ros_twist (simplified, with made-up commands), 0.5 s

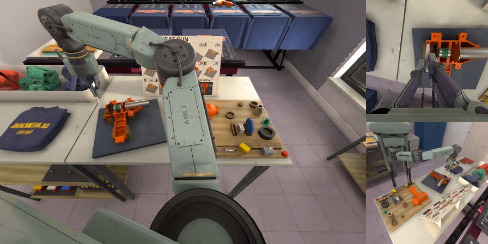R 550 519 164, -3 4 -100, 57 -82 -5, 5. Base. Head 20 50. Camera 228 26 536, 60 22 -77, 34 -94 0

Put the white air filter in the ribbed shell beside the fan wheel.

twist: {linear: {x: 0.000, y: 0.000, z: -0.016}, angular: {x: 0.00, y: 0.00, z: 0.00}}
gripper: {position: 0.006}
cmd_vel: {linear: {x: 0.000, y: 0.000}, angular: {z: 0.000}}
head: {pan: 0.00, tilt: 0.00}
